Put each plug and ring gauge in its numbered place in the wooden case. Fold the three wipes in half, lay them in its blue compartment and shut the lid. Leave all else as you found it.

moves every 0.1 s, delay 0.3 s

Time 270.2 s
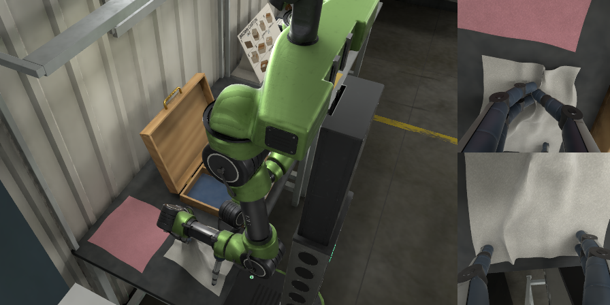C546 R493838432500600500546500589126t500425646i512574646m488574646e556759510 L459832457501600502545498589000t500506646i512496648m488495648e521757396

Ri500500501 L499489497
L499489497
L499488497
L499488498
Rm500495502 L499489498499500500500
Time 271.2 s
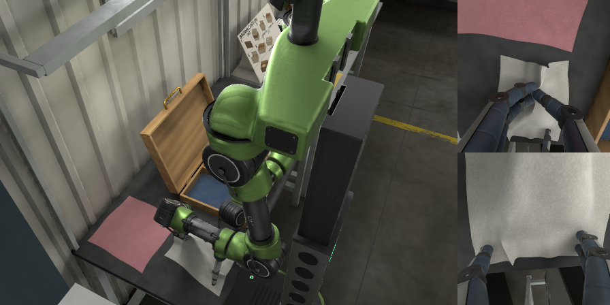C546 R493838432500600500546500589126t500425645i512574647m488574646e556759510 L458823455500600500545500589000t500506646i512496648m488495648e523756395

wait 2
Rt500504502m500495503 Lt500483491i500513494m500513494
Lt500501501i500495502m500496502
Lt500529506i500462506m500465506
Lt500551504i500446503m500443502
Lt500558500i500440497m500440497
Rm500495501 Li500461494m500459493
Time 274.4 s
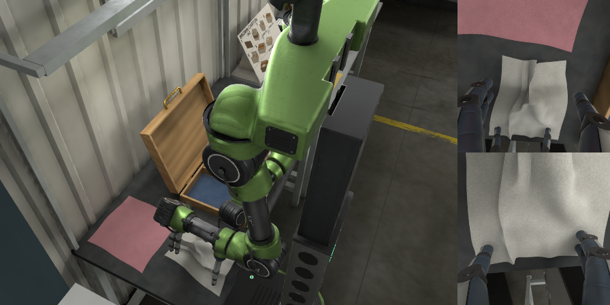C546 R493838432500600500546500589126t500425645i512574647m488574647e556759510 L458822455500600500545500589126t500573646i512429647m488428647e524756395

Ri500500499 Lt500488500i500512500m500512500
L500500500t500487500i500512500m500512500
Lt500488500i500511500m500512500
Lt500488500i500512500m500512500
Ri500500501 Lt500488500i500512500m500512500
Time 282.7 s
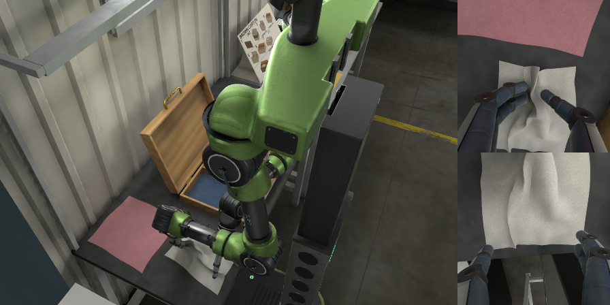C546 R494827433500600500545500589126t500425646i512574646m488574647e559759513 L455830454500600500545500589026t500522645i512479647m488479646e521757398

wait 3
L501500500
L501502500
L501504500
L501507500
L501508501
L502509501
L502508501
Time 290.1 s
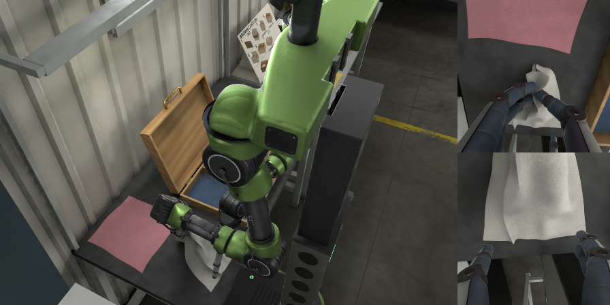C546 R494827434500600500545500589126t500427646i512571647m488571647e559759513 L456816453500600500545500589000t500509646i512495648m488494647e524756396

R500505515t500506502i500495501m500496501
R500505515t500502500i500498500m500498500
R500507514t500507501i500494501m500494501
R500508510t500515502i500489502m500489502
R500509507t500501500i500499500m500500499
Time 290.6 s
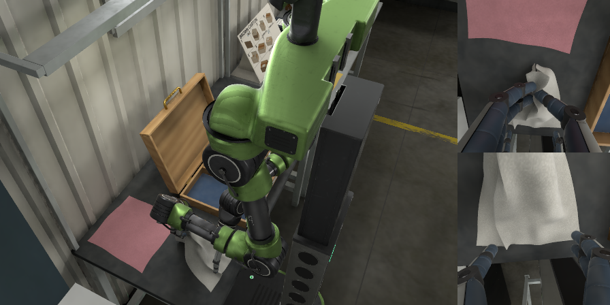C546 R494829438500600501545499589118t500432646i512567647m488568647e561759515 L456816453500600500545500589000t500509646i512495648m488494647e524756396

R500510504t500495499i500504499
R500510503t500491497m500506498
R499511502t500495498
R499510501t500498499
R500508501
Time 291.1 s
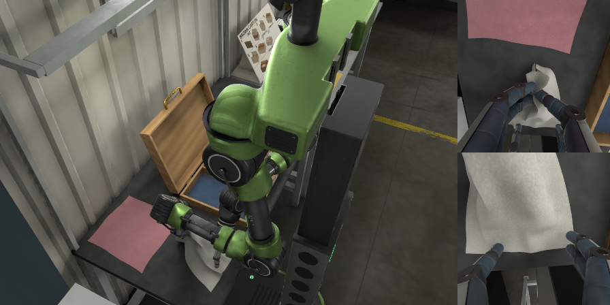C546 R494833442500600501545499589108t500437647i512562648m488563647e563758516 L456816453500600500545500589000t500509646i512495648m488494647e524756396

R500505500
R500503500
hold
hold
hold
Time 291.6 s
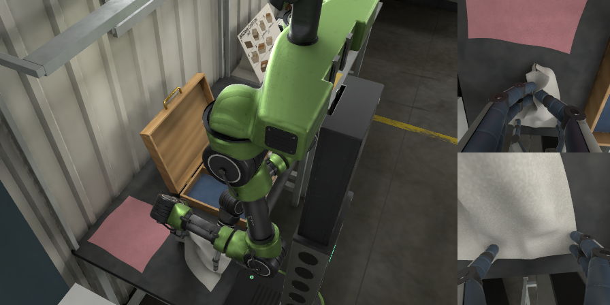C546 R493836443500600501545499589114t500434645i512565647m488565647e562759515 L456816453500600500545500589000t500509646i512495648m488494647e524756396

hold
R501501500500500499500
hold
R501502500
hold
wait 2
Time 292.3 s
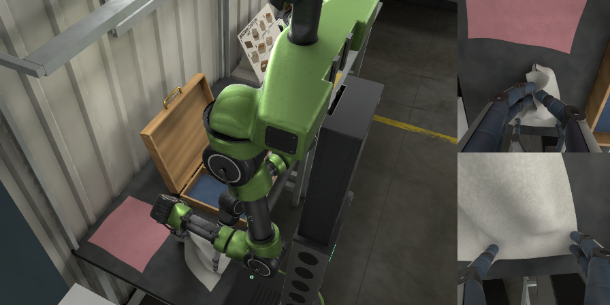C546 R493837443500600501545500589114t500434645i512565647m488565647e562759515 L456816453500600500545500589000t500509646i512495648m488494647e524756396

hold
R501502500
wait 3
Rt500502501
hold
R502502501t500504501i500499500m500498500
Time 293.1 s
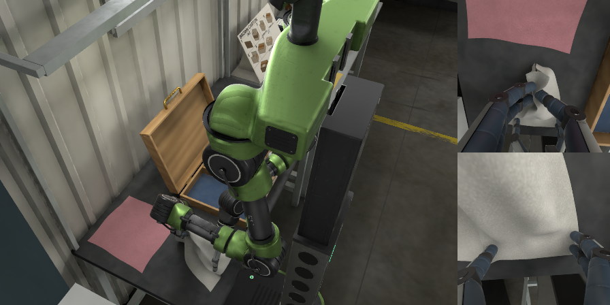C546 R493837443500600500545500589115t500432645i512565647m488565647e562759515 L456816453500600500545500589000t500509646i512495648m488494647e524756396

R503502502t500512502i500493501m500492501
R503502503500499500500t500504501i500498500m500497500
R503502504t500512502i500490502m500491502
R503502504t500519502i500485502m500485502
R503502505t500515501i500489501m500489501
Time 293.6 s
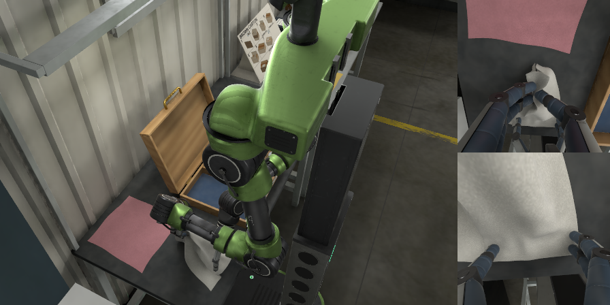C546 R494837443500600500545500589107t500438646i512562647m488561647e563759515 L456816453500600500545500589000t500509646i512495648m488494647e524756396

R503503505t500507500i500493500m500493500
R503504505
R503503505t500500499
R503503505t500500499
R503503505i500499499
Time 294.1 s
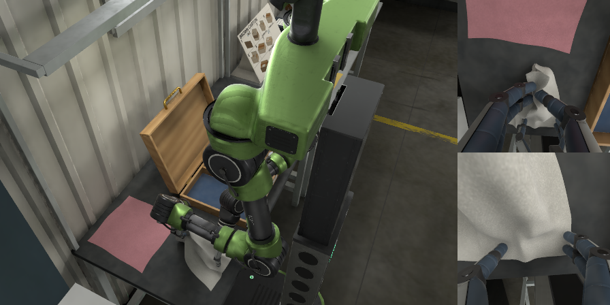C546 R494837444500600500545500589089t500448647i512555648m488554648e564758516 L456816453500600500545500589000t500509646i512495648m488494647e524756396

R503503505m500500499
R503503505i500500499
Rt500501500m500501500
Rt500502500i500499500m500501500
Rt500503500
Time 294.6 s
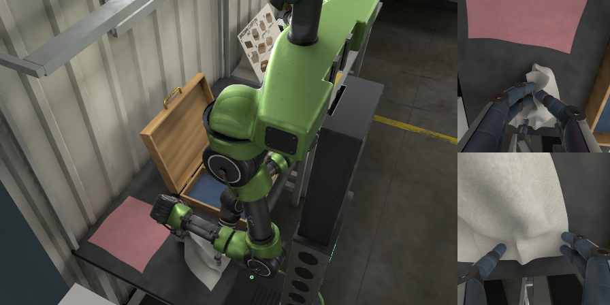C546 R495837446501600501545499589087t500446646i512551647m488549647e564758516 L456816453500600500545500589000t500509646i512495648m488494647e524756396

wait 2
Rm500501500
Rt500502500i500499500
hold
R501500501500500500500i500500501m500502500
R502498500501501499500t500501500i500501500m500504500
R502497500t500499500i500502500
R502495499502501499500m500503500
R501495499
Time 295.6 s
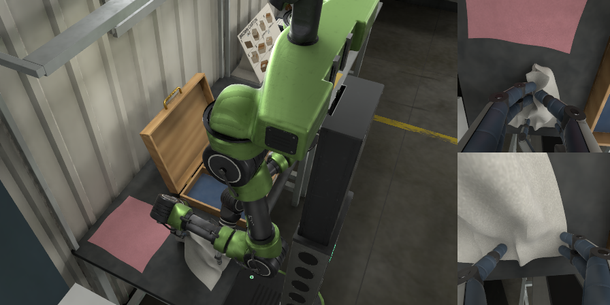C546 R495837446501600501545499589083t500448645i512549647m488548646e565758517 L456816453500600500545500589000t500509646i512495648m488494647e524756396

R502495498i500501500
R501497499
hold
hold
Rt500490500i500492500m500492500
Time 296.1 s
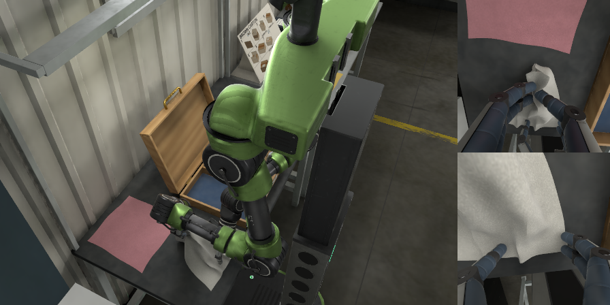C546 R496836446502600503546497589086t500448645i512551647m488551646e565758517 L456816453500600500545500589000t500509646i512495648m488494647e524756396

Rt500498502i500485500m500485500
Rt500498503i500489502m500489502
Rt500498502i500491502m500491502
Rt500495501i500491502m500492502
Rt500492500i500489501m500490501
Rt500492499i500489500m500489500
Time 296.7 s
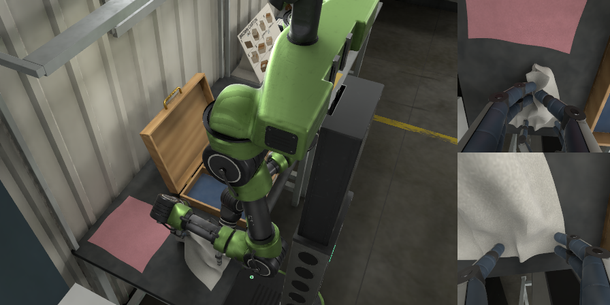C546 R496836446502600503546497589079t500443648i512540647m488540647e565758517 L456816453500600500545500589000t500509646i512495648m488494647e524756396

Rt500492499i500488500m500489500
Rt500491498i500488499m500489499
Rt500492498i500489499m500489499
Ri500488498m500489498
Rt500497499m500490498
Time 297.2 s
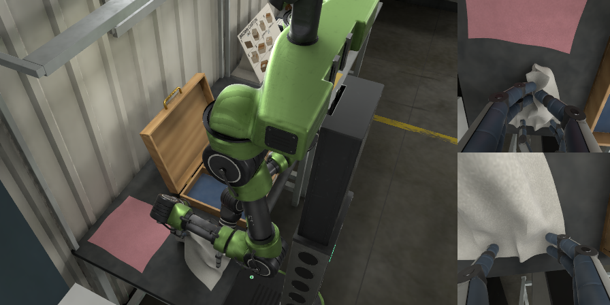C546 R496836446502600503546497589076t500432647i512525649m488526649e565758517 L456816453500600500545500589000t500509646i512495648m488494647e524756396

Rm500493499
hold
hold
R501501500
hold
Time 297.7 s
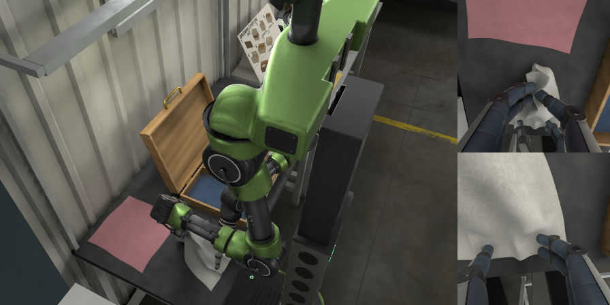C546 R496836446502600503546497589070t500425645i512512647m488512647e565758517 L456816453500600500545500589000t500509646i512495648m488494647e524756396

R501502499500499501500
R500502499
R500502499
hold
R501501500
hold
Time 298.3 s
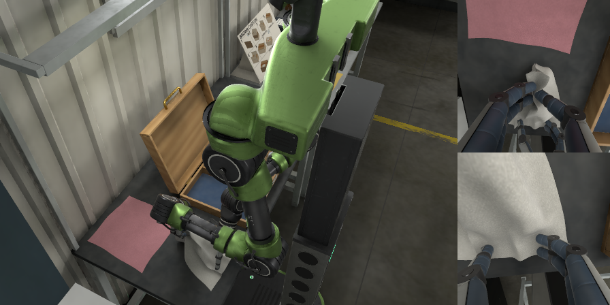C546 R496836446501600503545497589069t500425645i512512647m488511647e564758517 L456816453500600500545500589000t500509646i512495648m488494647e524756396

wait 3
R500501500
R500502500
R500503500
R501503500
R501504500
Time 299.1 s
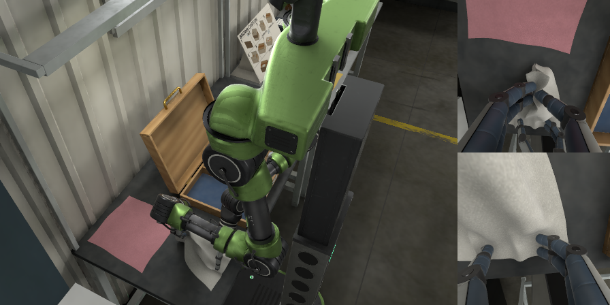C546 R496837446501600503545497589069t500425645i512512647m488511647e564758517 L456816453500600500545500589000t500509646i512495648m488494647e524756396

hold
R501502500
hold
hold
hold
R502502502
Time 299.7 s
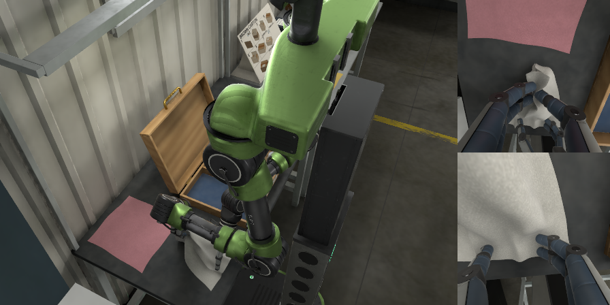C546 R496837446501600502545498589069t500425645i512511647m488511646e564758517 L456816454500600500545500589000t500509646i512495648m488494647e524756396

R503502505
R504502507
R505502508
R505502509
R506502509
R506502509
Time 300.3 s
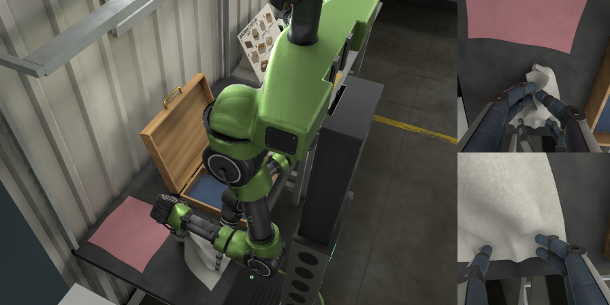C546 R496837447501600502545498589069t500424645i512510646m488509646e566758518 L456816453500600500545500589000t500509646i512495648m488494647e524756396

R506503509
R505502509
R505502509
R506503510
R506503510
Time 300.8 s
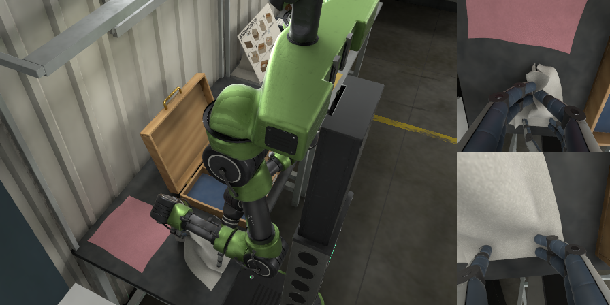C546 R498837450501600502545498589069t500423644i512509646m488508646e568757519 L456816453500600500545500589000t500509646i512495648m488494647e524756396

R506503510
R506502509
R506502510
R506503509
R505503507
